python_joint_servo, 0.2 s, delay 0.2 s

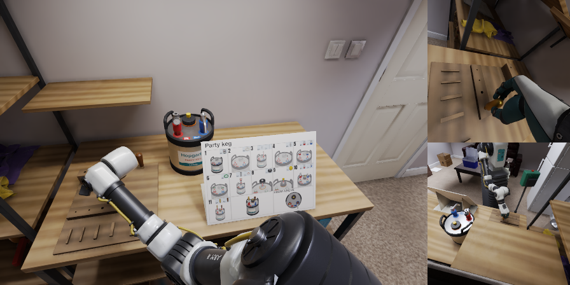R joints 29 5 86 6 -77 -3, 590 -258 97, 0 0 -100, 100 4 0, 16, tips 15 32 124, 24 62 125, 6 63 125, -10 41 60, -21 40 54. Torso joints 366. Base. Head -56 38. Camera 53 -75 700, 42 -65 -63, -83 -56 2
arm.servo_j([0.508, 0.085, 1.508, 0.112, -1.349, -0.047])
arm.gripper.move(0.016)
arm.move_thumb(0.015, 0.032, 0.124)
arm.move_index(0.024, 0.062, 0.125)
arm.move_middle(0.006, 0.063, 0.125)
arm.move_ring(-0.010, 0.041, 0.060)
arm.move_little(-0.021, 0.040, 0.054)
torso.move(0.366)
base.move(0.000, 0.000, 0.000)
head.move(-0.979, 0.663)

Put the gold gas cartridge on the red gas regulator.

arm.servo_j([0.570, 0.206, 1.616, 0.231, -1.518, -0.028])
arm.gripper.move(0.001)
arm.move_thumb(0.015, 0.039, 0.122)
arm.move_index(0.023, 0.060, 0.125)
arm.move_middle(0.006, 0.060, 0.124)
arm.move_ring(-0.010, 0.042, 0.058)
arm.move_little(-0.021, 0.041, 0.053)
